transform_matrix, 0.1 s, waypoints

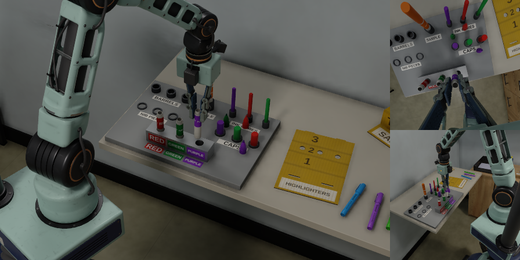R 463 25 159, 1 1 -100, 32 -95 0, 18. Base. Camera -453 -878 1270, 52 52 -67, 71 -70 0
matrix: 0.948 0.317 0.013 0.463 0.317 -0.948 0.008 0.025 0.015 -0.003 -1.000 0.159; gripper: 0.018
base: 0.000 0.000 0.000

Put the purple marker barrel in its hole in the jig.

matrix: 0.948 0.319 0.011 0.459 0.319 -0.948 -0.003 0.015 0.010 0.007 -1.000 0.157; gripper: 0.008
